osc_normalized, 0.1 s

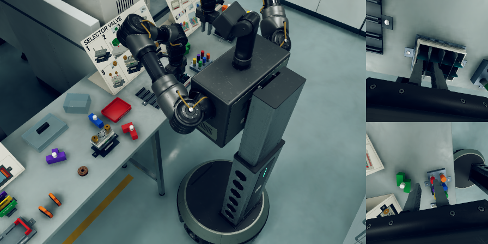R 470 -294 167, 0 1 -100, -99 -13 0, 27. L 414 -23 51, 1 0 -100, 14 -99 0, 18. Base. Camera -418 762 1251, 42 -42 -80, -71 -71 0

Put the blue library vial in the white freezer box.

[-0.020, 0.025, -0.016, 0.000, 0.000, 0.000, 0.52, -0.003, -0.001, 0.049, 0.000, 0.000, 0.000, 0.68, 0.000, 0.000, 0.000]
